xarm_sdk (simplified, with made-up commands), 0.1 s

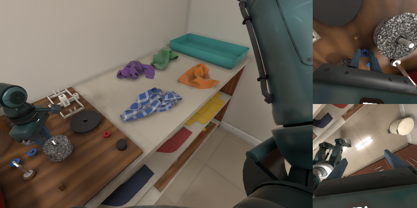R 164 -571 1192, 0 0 -100, 0 -100 0, 110. L 560 170 878, 1 0 -100, -94 35 0, 26. Base. Camera 104 -38 1329, 67 -34 -66, -46 -89 0
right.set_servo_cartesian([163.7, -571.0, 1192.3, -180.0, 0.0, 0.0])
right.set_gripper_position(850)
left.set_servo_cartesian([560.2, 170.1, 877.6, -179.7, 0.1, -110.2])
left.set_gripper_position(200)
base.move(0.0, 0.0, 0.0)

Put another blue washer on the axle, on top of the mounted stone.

left.set_servo_cartesian([558.8, 169.7, 894.6, -179.7, 0.1, -113.2])
left.set_gripper_position(0)
